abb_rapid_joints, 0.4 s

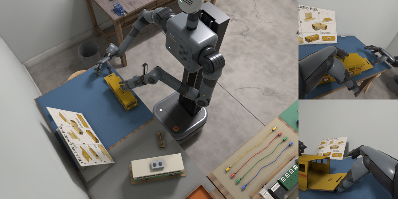R joints -10 57 -25 84 7 40 75, 510 -337 49, 41 74 -54, 81 -1 59, 96, tips 17 -13 122, 29 105 124, 6 107 125, -13 40 67. L joints 4 13 -57 119 -6 -57 78, 417 -146 113, -2 -70 -71, -100 3 -1, 96, tips 17 13 122, 29 -106 123, 6 -107 125, -18 -108 121. Torso joints 698. Base. Camera 815 711 1430, -28 -43 -86, -82 57 -2
T_ROB_R: MoveAbsJ [-10.5,57.1,-25.3,84.1,6.7,40.2,75.0], vmax, fine, tool0;
T_ROB_R: g_MoveTo 96.0;
T_ROB_R: Set_thumb [17.2,-12.7,122.0];
T_ROB_R: Set_index [29.0,105.4,123.7];
T_ROB_R: Set_middle [5.6,106.7,124.9];
T_ROB_R: Set_ring [-13.1,39.8,67.2];
T_ROB_L: MoveAbsJ [4.5,12.9,-56.9,118.7,-6.2,-56.9,78.4], vmax, fine, tool0;
T_ROB_L: g_MoveTo 96.0;
T_ROB_L: Set_thumb [16.7,13.1,121.8];
T_ROB_L: Set_index [29.1,-106.1,123.4];
T_ROB_L: Set_middle [5.6,-106.9,124.6];
T_ROB_L: Set_ring [-18.1,-107.7,121.1];
Set_torso [697.7];
Set_base [0.0,0.0,0.0];

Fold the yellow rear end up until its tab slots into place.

T_ROB_R: MoveAbsJ [-20.4,53.1,-15.2,104.3,1.7,15.3,67.4], vmax, fine, tool0;
T_ROB_R: Set_thumb [17.0,-13.3,122.6];
T_ROB_R: Set_index [28.9,106.5,123.6];
T_ROB_R: Set_middle [5.6,106.9,124.9];
T_ROB_R: Set_ring [-13.2,39.7,67.1];
T_ROB_L: MoveAbsJ [4.3,13.0,-56.9,117.9,-5.7,-56.3,78.5], vmax, fine, tool0;
T_ROB_L: Set_thumb [17.4,12.4,121.9];
T_ROB_L: Set_index [29.2,-106.7,122.8];
T_ROB_L: Set_ring [-18.0,-106.4,121.6];
